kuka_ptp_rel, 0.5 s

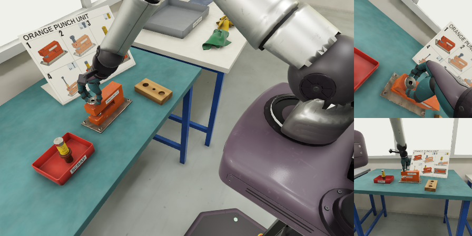R joints 2 68 10 78 37 -1 -49, 692 82 115, -1 2 -100, 98 20 -1, 31, tips 15 22 124, 24 69 126, 6 68 125, -10 43 56, -22 42 51. Torso joints 918. Camera 68 396 683, 41 -55 -72, -79 -62 2

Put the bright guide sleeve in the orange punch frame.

PTP_REL {A1 0.53, A2 0.14, A3 0.61, A4 -0.08, A5 -0.56, A6 0.07, A7 -0.45}
GRIP(41.4)
SET_thumb({thumb_x -2.9, thumb_y -30.7, thumb_z 6.5})
SET_index({index_x 2.0, index_y 21.1, index_z 3.3})
SET_middle({middle_x 0.6, middle_y 16.5, middle_z 3.6})
SET_ring({ring_x 0.1, ring_y -0.6, ring_z 1.1})
